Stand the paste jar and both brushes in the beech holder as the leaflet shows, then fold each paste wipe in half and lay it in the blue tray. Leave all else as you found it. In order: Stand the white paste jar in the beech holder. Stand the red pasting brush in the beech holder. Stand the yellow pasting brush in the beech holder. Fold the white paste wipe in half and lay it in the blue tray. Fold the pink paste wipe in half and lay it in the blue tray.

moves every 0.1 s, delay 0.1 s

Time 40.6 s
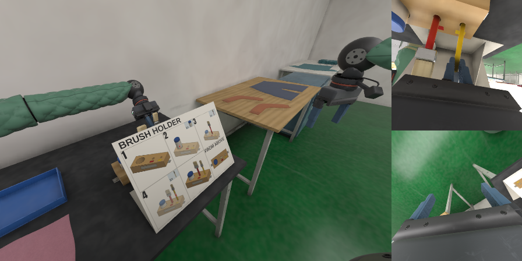C533 R613565361500600500403500474110e678498252 L457588387551567447572500569012e351545316

L498514500
L499515499
L500512499
L500507499e506504506
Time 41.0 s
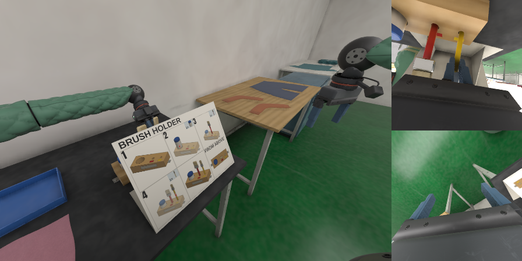C533 R613565361500600500403500474110e678498252 L457594387552567447572500570012e351549316

hold
hold
hold
L499499499
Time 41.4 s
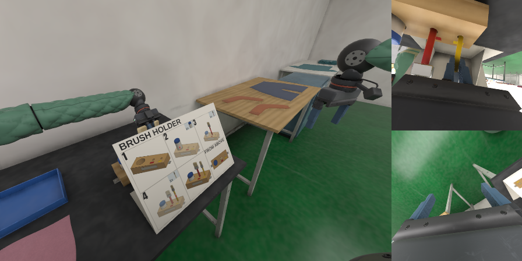C533 R613567361500600500403500474110e678498253 L457598387551567447572500569012e351551316

hold
hold
L499498498
hold
hold
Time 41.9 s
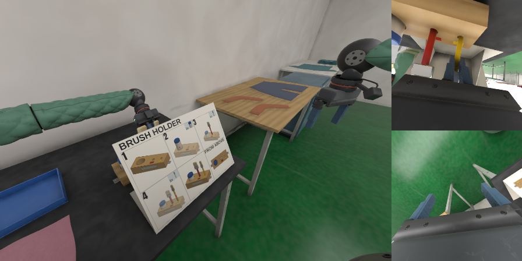C533 R613566361500600500403500474110e678498253 L457598387552567447572500570012e351551316

hold
L499499499500501500525
hold
hold
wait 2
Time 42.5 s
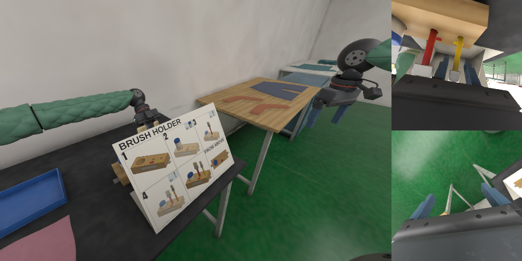C533 R613566361500600500403500474110e678498253 L457598387551567446573500569037e351551316

hold
L496494502
L490486508
L480479511502500501500
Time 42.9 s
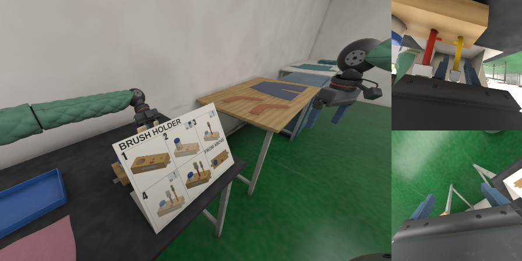C533 R613566361500600500403500474110e678498253 L456597387551567446572500569037e351551316

L469475508504500503500e496484495
L460479494507500506500e483480482
L455491474510500510500e470480468
L452499462512500512500e463482458
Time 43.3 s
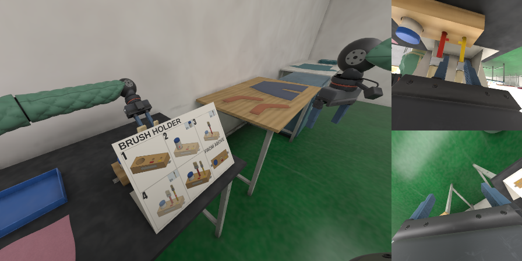C533 R613566361500600500403500474110e678498252 L445588390548572450572499569037e347544312

L452500458513500513500e463484454
L452501458513500513500e465488452
L453502460513500513500e468490451
L456502463512500512500e473492454
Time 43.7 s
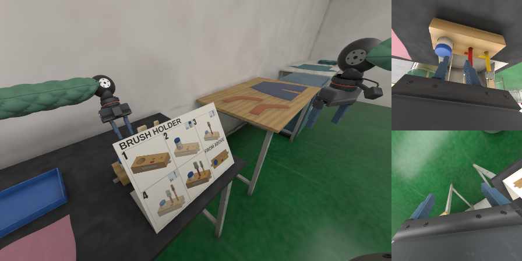C533 R613566361500600500403500474110e679498253 L425589374534588466572499569037e330537291

L463500468510500510500e478495460
L473499476507500507500e486498472
L480499483505500505500
L488500490503500504500
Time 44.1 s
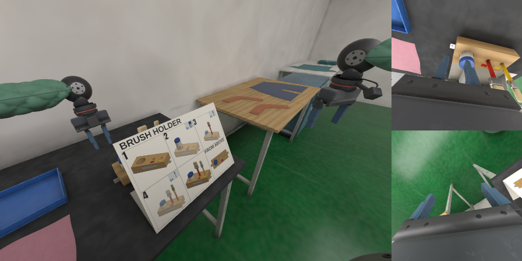C533 R613566361500600500403500474110e679498254 L409590361521596480572499569037e319534273

L495499495
hold
hold
hold
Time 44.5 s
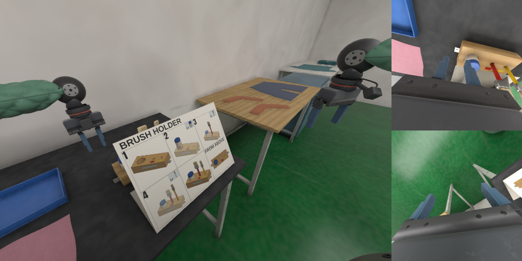C533 R614566361500600500403500474110e679498253 L406590358517597483572500569037e318534269

B499502501
B498506503
B495513507
B492520512
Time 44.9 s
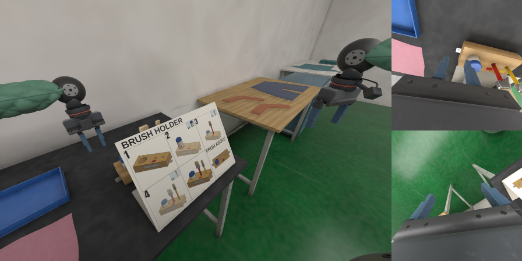C533 R613566361500600500403500474110e679498253 L406590358517597482572500569037e318534269

B489526516
B485533520
B483539524
B481544527
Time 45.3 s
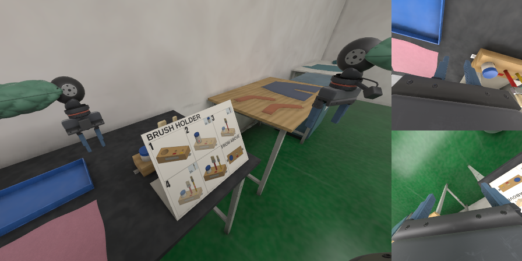C533 R613566361500600500403500474110e680498253 L405590358517597482572500569037e319534270

B478550531
B475555534
B474557536
B473561538
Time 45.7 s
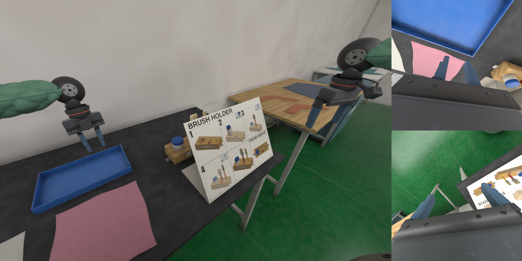C533 R613566361500600500403500474110e682498253 L406590358517597482572500569037e321534272

B471565540
L499499499 B471565540
B470567542
B470566541
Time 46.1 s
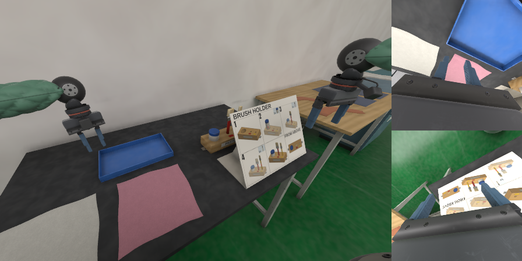C533 R613566361500600500403500474110e683498253 L406590358517597482572500569037e322534273

B470566541
B470566541
B471564540
B473561538
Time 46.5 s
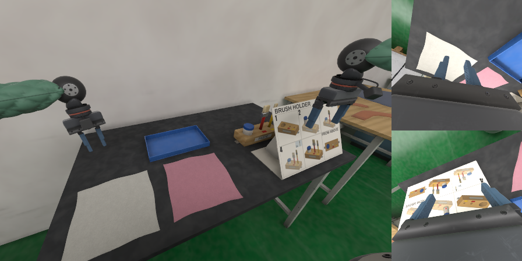C533 R614566361500600500403500474110e683498252 L406590358517597482572500569037e322534274

B475557535
B476554533
B478549530
B481544527
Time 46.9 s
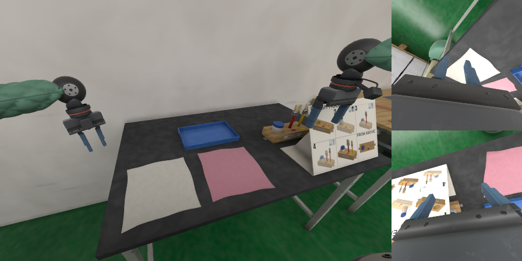C533 R614566361500600500403500474110e682498253 L406590358517597483572500569037e321534273

B484538523
B486533520
B488526517
B491519512
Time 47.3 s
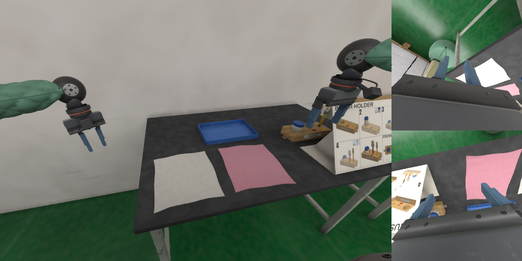C533 R614566362500600500403500474110e681498254 L406590358517597483572500569037e320534271

B495513508
hold
hold
hold
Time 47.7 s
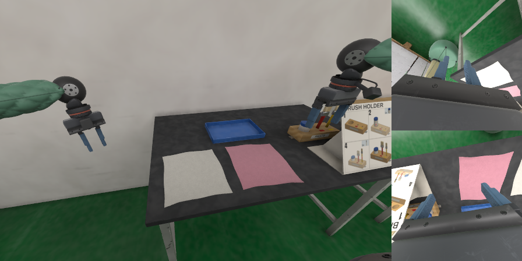C533 R614566362500600500403500474110e680498254 L406590359517597483572499569037e319534270

hold
hold
hold
hold
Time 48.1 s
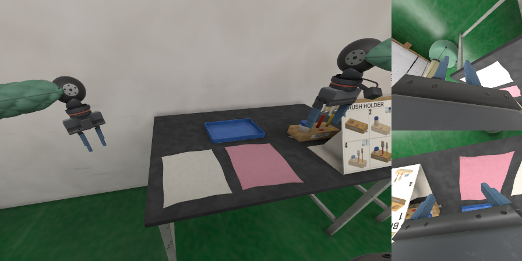C533 R613566361500600500403500474110e679498253 L406590358517597483572500569037e318534269

hold
hold
hold
hold
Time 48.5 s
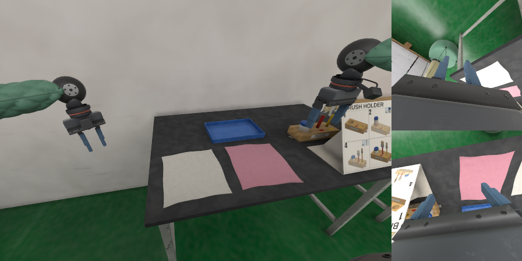C533 R614566361500600500403500474110e679498253 L406590358517597482572500569037e318534269

R485504498500493500460 L511501498501495501500
R469511499500485500460 L523504497502489502500
R457518500500480500460 L533507497502485503500
R453519501500478500460 L537508497502484503500e511493520
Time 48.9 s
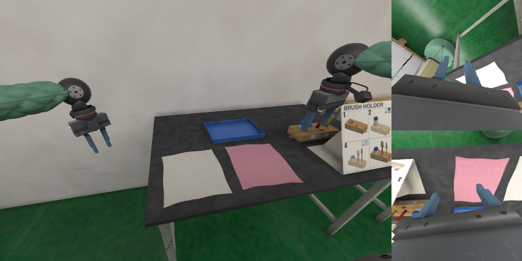C533 R605569362500600499408500460078e680501259 L412591358517598486564500577037e319533271

R456517499500479500466 L535506497502485503500e512493521
R464513498501483500500 L527504497502488502500e510495517
R471509498501486501500e499522534 L521503496502490501500e509497514
R472508498500487501500e492501530 L520503496502491501500e509496515
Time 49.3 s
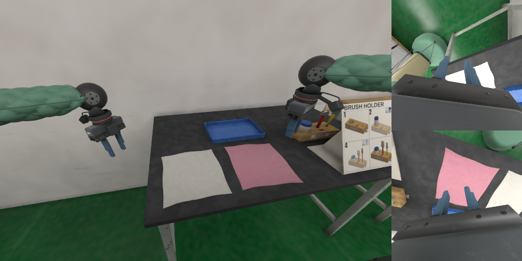C533 R588577362501600500423500437036e681512275 L426594357515599491548501588037e323530277

R470511499500486500500e481470527 L523504496501490502500
R467512500500484500500e471450526 L524505497501489502500
R464513500500483501500e470458531 L526505497501488502500
R462514499500483501500 L528504497501487503500
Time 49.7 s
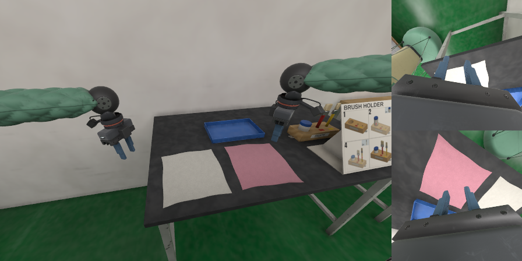C533 R575582362501600499439500421036e675503286 L436596356513599495534500594037e327528283

R460515499501481501500 L531505497501486503500
R458517500501479501500 L533506496501485503500
R455517500500479501500 L534506495501485504500e526490530
R450518500500477500500 L537506495501483504500e533488534
